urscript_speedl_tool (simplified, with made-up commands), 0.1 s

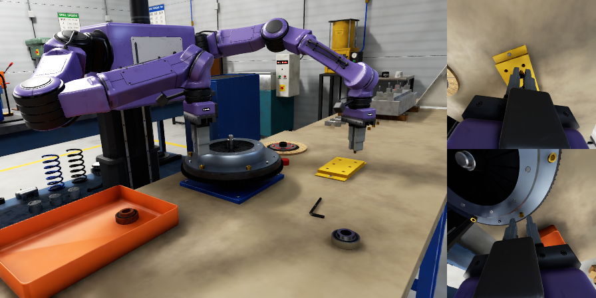R -67 229 806, 0 100 0, 44 0 -90, 22. L 403 295 990, -1 100 0, 34 0 -94, 12. Base. Camera 361, -1 28 96, 100 5 0

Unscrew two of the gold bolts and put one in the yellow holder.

right: speedl(in_tool([0.000, 0.000, 0.000, 0.00, 0.00, 0.00]), a=5)
right: rq_move(195)
left: speedl(in_tool([0.001, 0.001, 0.007, 0.00, 0.00, 0.00]), a=5)
left: rq_move(255)
set_base([0.000, 0.000, 0.00])
